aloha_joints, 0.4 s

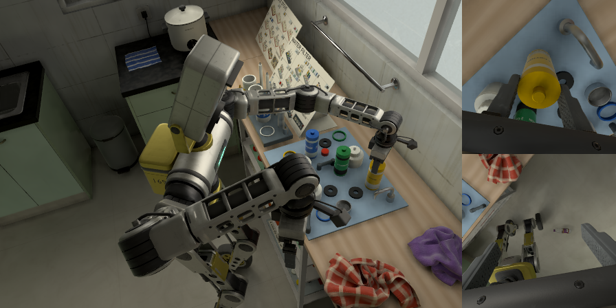R joints -16 138 44 92 -42 103 -147, 368 -270 479, 0 0 -100, 0 -100 0, 110. L joints 80 28 -78 49 -101 89 -1, 595 266 134, 0 0 -100, -36 -93 0, 51. Torso joints 443. Base. Camera 412 -639 1158, -26 63 -74, 96 26 -12
[1.394, 0.493, -1.362, 0.857, -1.771, 1.562, -0.017, 0.47, -0.284, 2.410, 0.764, 1.602, -0.739, 1.791, -2.559, 1.00, 0.443, 0.000, 0.000, 0.000]

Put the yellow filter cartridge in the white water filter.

[1.438, 0.528, -1.351, 0.924, -1.756, 1.621, 0.013, 0.41, -0.282, 2.409, 0.764, 1.604, -0.739, 1.791, -2.559, 1.00, 0.443, 0.000, 0.000, 0.000]
